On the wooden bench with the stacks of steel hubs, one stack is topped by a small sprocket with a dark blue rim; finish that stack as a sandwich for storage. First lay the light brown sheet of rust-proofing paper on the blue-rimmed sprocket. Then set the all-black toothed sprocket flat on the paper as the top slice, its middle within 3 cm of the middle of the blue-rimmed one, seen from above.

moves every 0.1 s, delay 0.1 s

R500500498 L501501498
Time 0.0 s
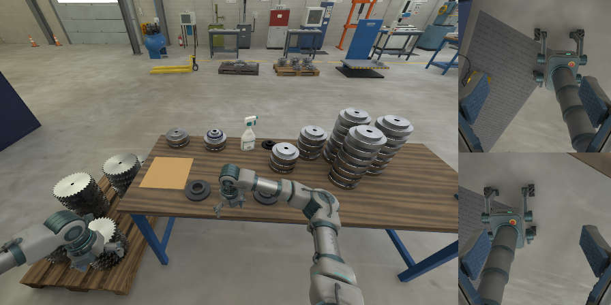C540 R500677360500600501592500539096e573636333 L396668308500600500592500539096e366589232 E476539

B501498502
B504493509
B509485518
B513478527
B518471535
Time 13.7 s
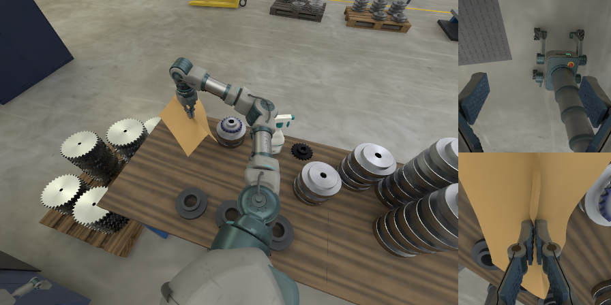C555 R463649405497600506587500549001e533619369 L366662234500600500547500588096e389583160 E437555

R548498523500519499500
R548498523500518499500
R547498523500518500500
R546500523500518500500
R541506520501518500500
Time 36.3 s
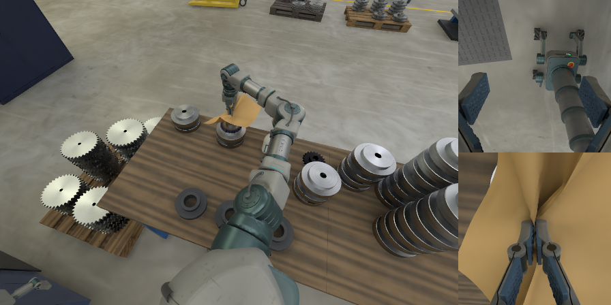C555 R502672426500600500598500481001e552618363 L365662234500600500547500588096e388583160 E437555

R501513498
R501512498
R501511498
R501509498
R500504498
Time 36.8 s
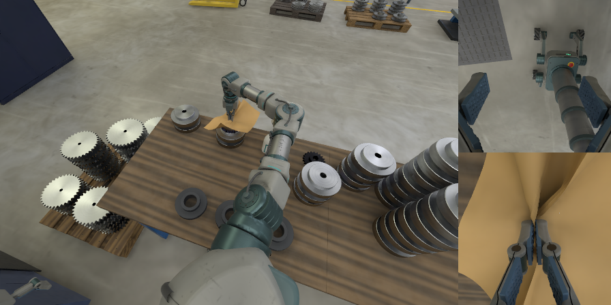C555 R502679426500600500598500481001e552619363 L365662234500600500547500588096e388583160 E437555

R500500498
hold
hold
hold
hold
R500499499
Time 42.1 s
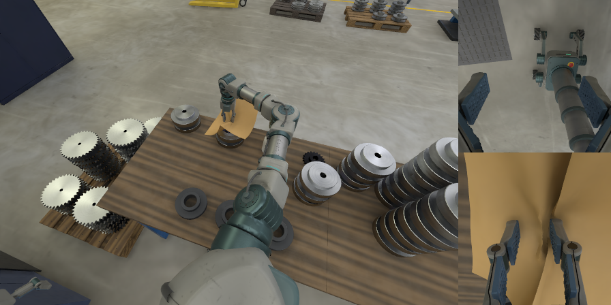C555 R500680427501600500598499481034e549621365 L365662234500600500547500588096e388583161 E437555

R500494499
R501491498
R502489498
hold
hold
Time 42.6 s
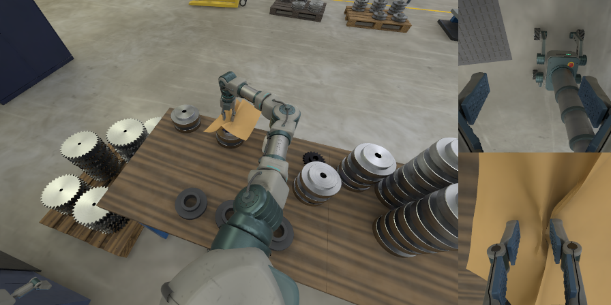C555 R500677427500600500598500481034e549620364 L365662234500600500547500588096e388583160 E437555

R500498498
hold
hold
hold
hold
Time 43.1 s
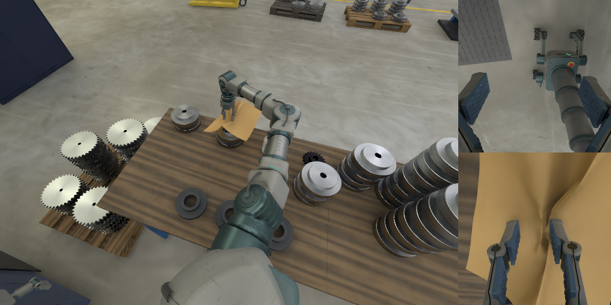C555 R500677427500600500598500481034e549620364 L365662234500600500547500588096e388583160 E437555

hold
hold
hold
R501491498
R501484498
R500480499501500500500
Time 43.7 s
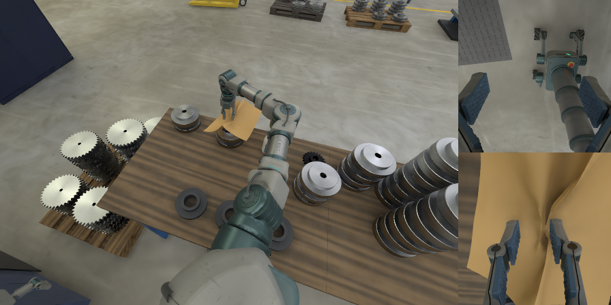C555 R500674427500600500598500481034e550620364 L365662234500600500547500588096e388583160 E437555

R501477499502500500505
R503468499505500501500
R508460499509501501509
R521459499509504500500
R532462499508507500507
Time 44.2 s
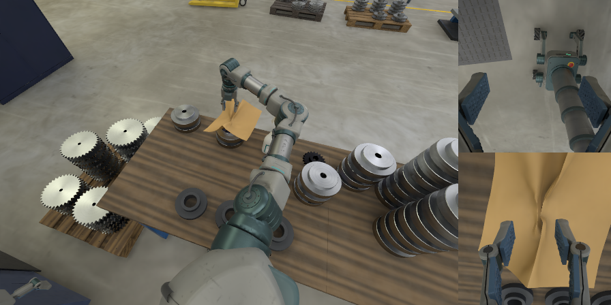C555 R504657427500599511598502478046e556615361 L365662234500600500547500588096e388583160 E437555

R541469499507509500500
R546476498506510500507
R549479498505510500500e526487481
R549479499505510500507e523489481
R549479499505510499500e521487480
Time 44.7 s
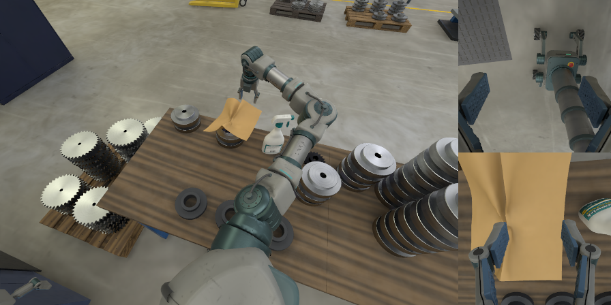C555 R528644427503597522592506461067e571605350 L365662234500600500547500588096e388583160 E437555

R549479498505510499507e519489481
R549481497505510499500
R550484495505510499508
R550488493506511499500
R550492490506512500507
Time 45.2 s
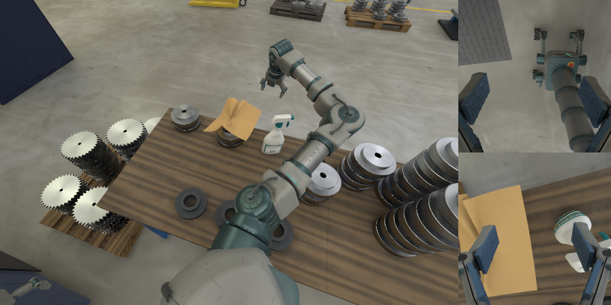C555 R555636426509595530583509445082e582599337 L365662234500600500547500588096e388583161 E437555

R550497486505512500500e519500475
R549503482502512501500
R546511479498512503500
R543516476494513504500
R539521474493513505500e510507485
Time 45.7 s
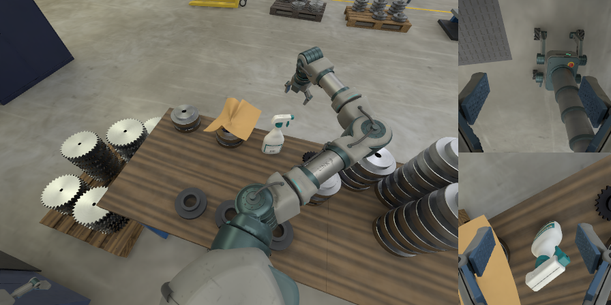C555 R581641416512595528567512427088e591599324 L365662234500600500547500588096e388583161 E437555

R535524472493512505500e511511483
R532528471493511504500
R530530470494510504500
R528531470494510504500
R527531469494510504500
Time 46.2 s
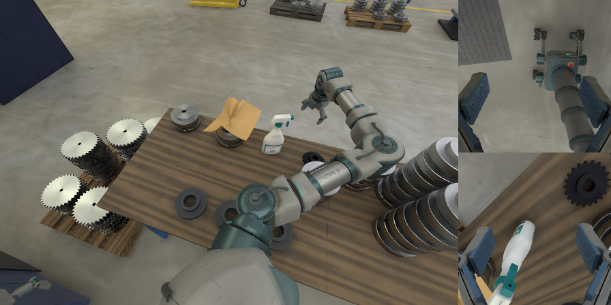C555 R598658401508599514550508414088e597605314 L365662234500600500547500588096e387583161 E437555

R527531470494510504500e507514487
R527532471494511505500e506516489
R525535473494511505500e505519492
R522539476494510504500
R516543482496506502500
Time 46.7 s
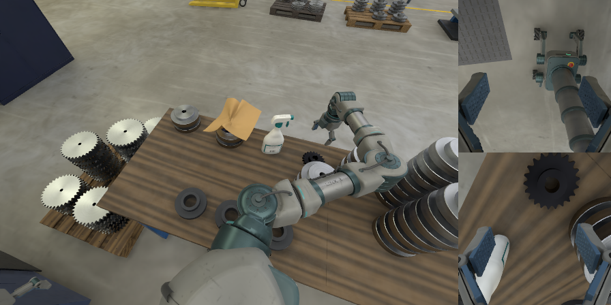C555 R611679387500600502531501405088e600614307 L365663234500600500547500588096e387583161 E437555

R511545487
R507545492500501500500e500524501 Le500501501
R503541496e498523503
R501531498e498518505 Le500501501
R500520499e498512504
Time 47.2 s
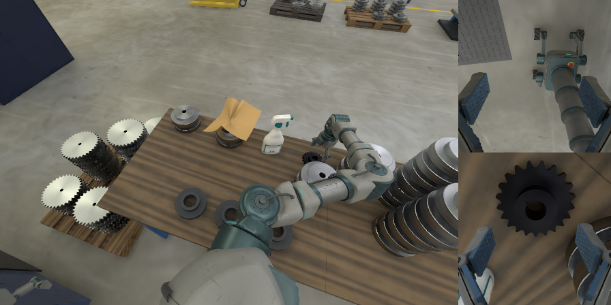C555 R614702383500600500529500404088e600625308 L364663234500600500547500588096e387583161 E437555

R500509499
hold
hold
R500506498
R500514498
R500516499
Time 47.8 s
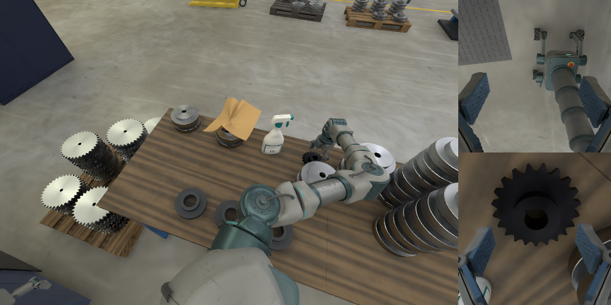C555 R614707383500600500529500404088e599628308 L365662234500600500547500588096e387583161 E437555

R499514499
R499508499
hold
hold
R500498498500500500460
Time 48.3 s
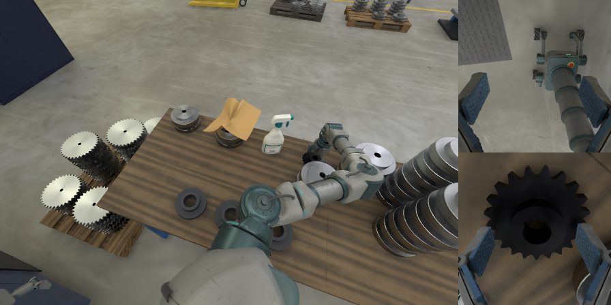C555 R614712383500600500529500404088e599630309 L365662234500600500547500588096e387583161 E437555

R500499498500500500460
R500499498500500500460
R501498499500500500460
R500498500500500500460
R500498500500500500490
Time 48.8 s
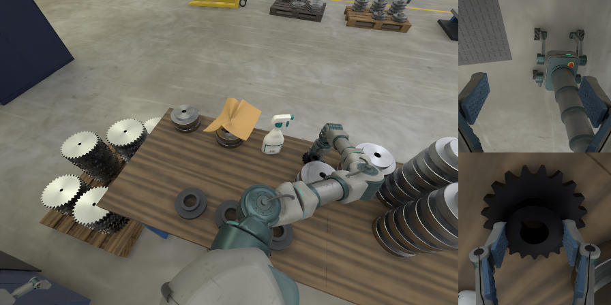C555 R614712383500600500529500404059e599630310 L365662234500600500547500588096e387583161 E437555

R500498500500500500490
R500498500500500500490
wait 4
R500490499
R500481498
R500465498e503485493
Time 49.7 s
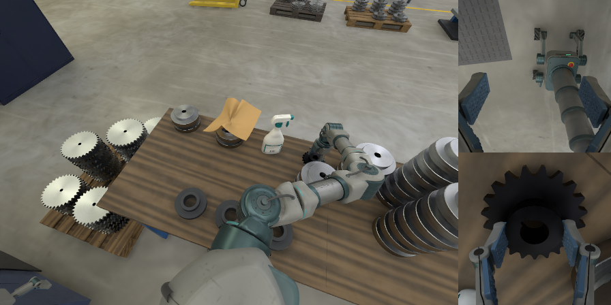C555 R614710382500600499529499404059e599628308 L364662234500600500547501588096e387583161 E437555

R499447498e504480493 Le500500501
R499440498e504473494
R497441499e501474497
R495441503
R493443508
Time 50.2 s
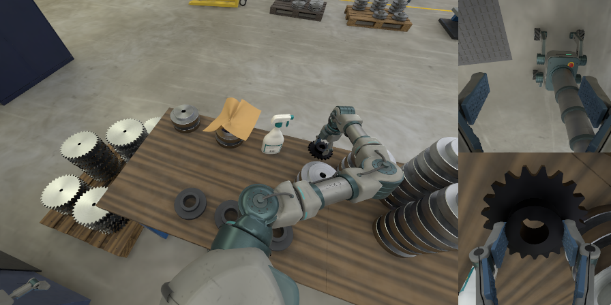C555 R613682383500600499529500404059e600615305 L364662233500600500547500588096e387583160 E437555

R491445513
R489447517
R486450521
R484452523e488485525
R482454524
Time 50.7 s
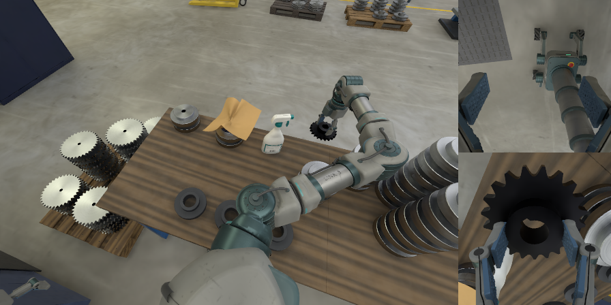C555 R607656394500600499529499404059e595603315 L364662234500600500547501588096e387583160 E437555

R482455525
R479456525
R476458524
R471462523502500499500
R465466522
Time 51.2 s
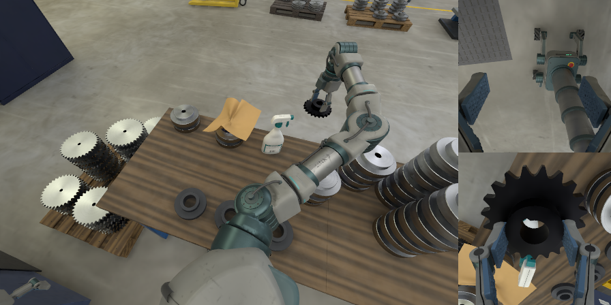C555 R594636409500600500529500404059e585595330 L364662233500600500547501588096e387583159 E437555

R459473519501500500500 L500499497
R455481516e479498524
R452489512
R450495509
R450500505
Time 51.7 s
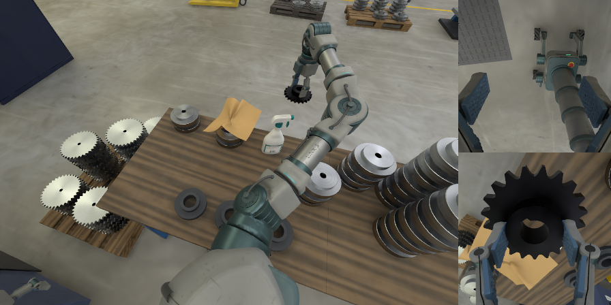C555 R570629419501600500528500404059e576592340 L364662233500600500547501588096e387583159 E437555

R450504502
R450507501
R450508501
R450508501e484515518
R450508501e481517521
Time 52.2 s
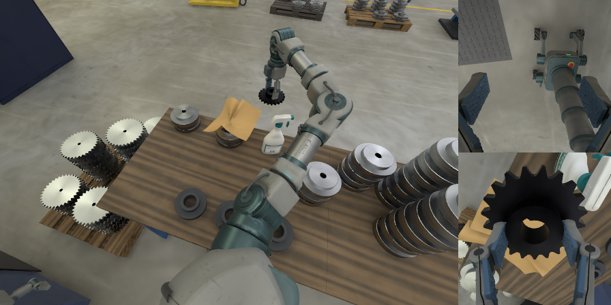C555 R542636422501600500528500404059e570596348 L365662233500600500547501588096e388583159 E437555

R450508502500500501500
R451508501
R452510501
R454514501
R458522500
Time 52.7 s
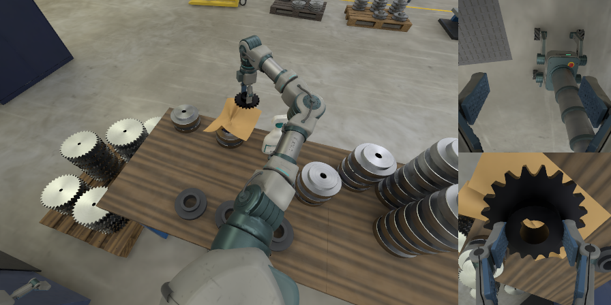C555 R515644425500600500528500404059e557608359 L365662233500600500547501588096e388583159 E437555

R465530499
R477535498
R488536497
R496529496
R501520495
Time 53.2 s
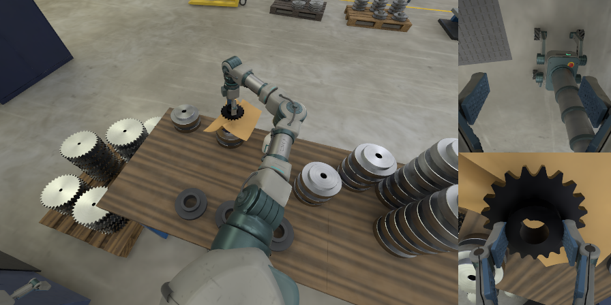C555 R503665426500600500528500404059e552616362 L365662233500600500547500588096e388583159 E437555

R502512496
R502510496
R502509496
R502510496
R502509497
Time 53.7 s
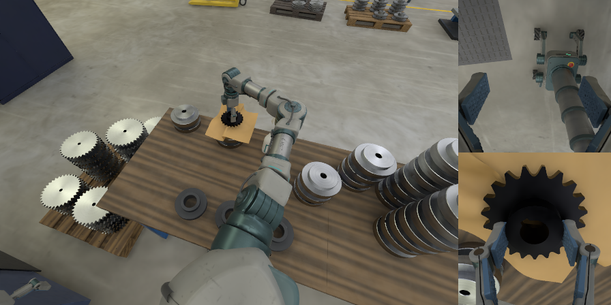C555 R503675426500600500528500404059e553616362 L365662233500600500547500588096e388583159 E437555

R502508496
R501508497
R501505498
hold
hold
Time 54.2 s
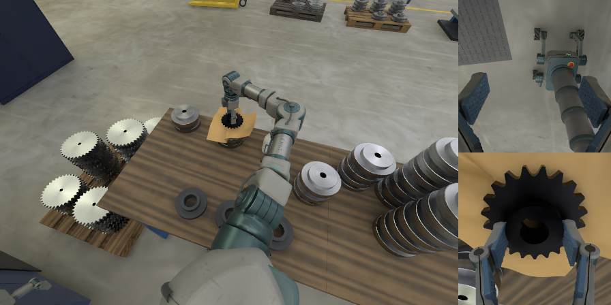C555 R503677427500600501528501404059e552617363 L365662234500600500547500588096e388583161 E437555

hold
hold
hold
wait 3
R501502498500500500524
R501497499500500500529
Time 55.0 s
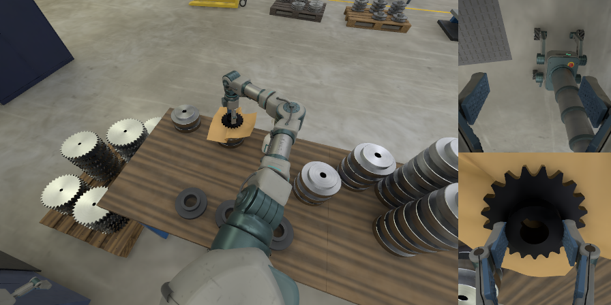C555 R503677427500600501528501404062e552617363 L365662234500600500547500588096e388583161 E437555

R500488499
R500480498501500500519
R501471496
R500464493500500500500
R495461482499500500500
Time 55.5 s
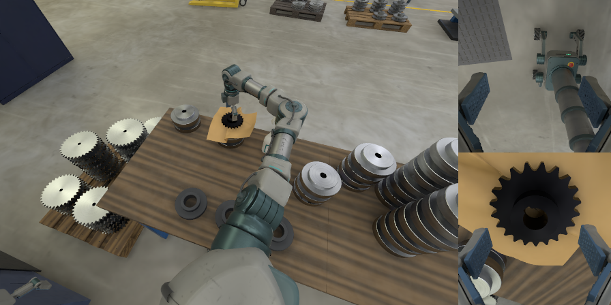C555 R503666426500600501528501404094e553615362 L365662234500600500547500588096e388583160 E437555

R490464470
R487473461e512482492
R487483457e513484491
R489490464
R493494475
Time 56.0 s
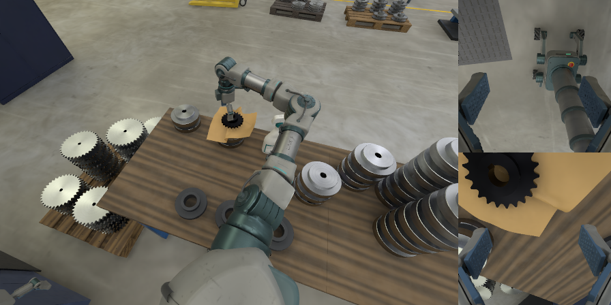C555 R497653408500600501528501404094e559605358 L365662234500600500547500588096e388583161 E437555

R497497487
hold
hold
hold
hold
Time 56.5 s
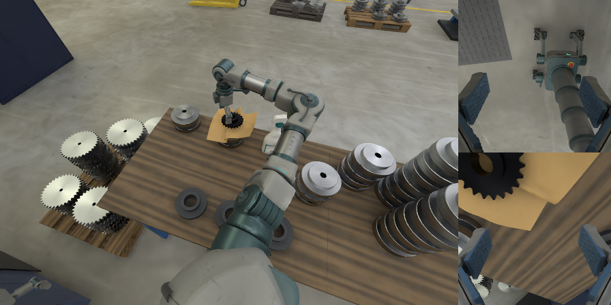C555 R496653406500600500528500404094e560604358 L365662234500600500547500588096e388583161 E437555

hold
hold
hold
hold
hold
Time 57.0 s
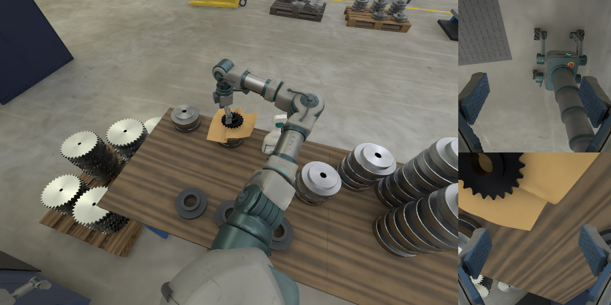C555 R496653406500600500528500404094e560604358 L365662234500600500547500588096e388583161 E437555

hold
hold
hold
hold
hold
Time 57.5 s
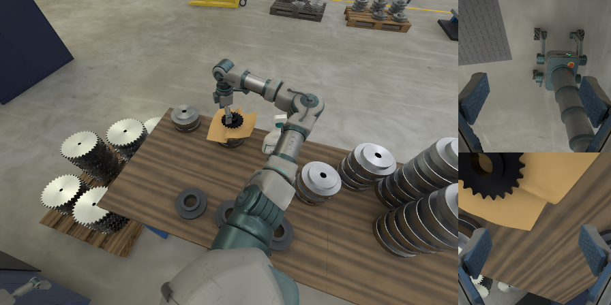C555 R496653406500600500528500404094e560604358 L365662234500600500547500588096e388583161 E437555

done
